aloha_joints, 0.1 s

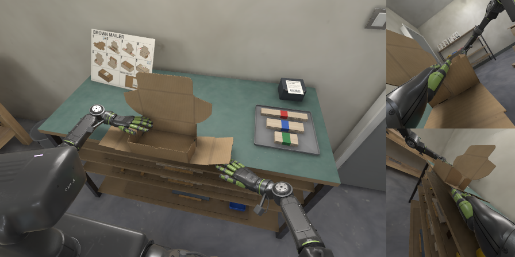R joints 42 80 -62 94 152 -45 -84, 433 -312 763, 14 43 -89, 50 75 44, 27, tips 53 105 74, 26 141 101, 4 153 102, -18 145 97, -40 123 85. L joints 57 27 -36 48 120 -91 -80, 547 135 816, -11 -63 -77, -1 77 -63, 28, tips 57 -104 74, 26 -139 102, 5 -153 101, -18 -145 97, -40 -122 86. Torso joints 278. Base. Camera -10 -272 1564, 66 17 -73, 23 -97 -2
[0.991, 0.465, -0.621, 0.843, 2.098, -1.587, -1.404, 0.29, 0.057, -0.104, 0.074, 0.026, -0.139, 0.102, 0.005, -0.153, 0.101, -0.018, -0.145, 0.097, -0.040, -0.122, 0.086, 0.731, 1.399, -1.087, 1.649, 2.649, -0.789, -1.463, 0.28, 0.053, 0.105, 0.074, 0.026, 0.141, 0.101, 0.004, 0.153, 0.102, -0.018, 0.145, 0.097, -0.040, 0.123, 0.085, 0.278, 0.000, 0.000, 0.000]

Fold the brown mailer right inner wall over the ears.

[0.982, 0.461, -0.629, 0.836, 2.089, -1.585, -1.405, 0.31, 0.060, -0.101, 0.076, 0.027, -0.143, 0.097, 0.005, -0.154, 0.101, -0.018, -0.145, 0.097, -0.041, -0.121, 0.087, 0.872, 1.337, -1.117, 1.515, 2.636, -0.928, -1.489, 0.28, 0.054, 0.104, 0.074, 0.027, 0.143, 0.097, 0.004, 0.152, 0.103, -0.018, 0.145, 0.097, -0.040, 0.123, 0.086, 0.277, 0.000, 0.000, 0.000]
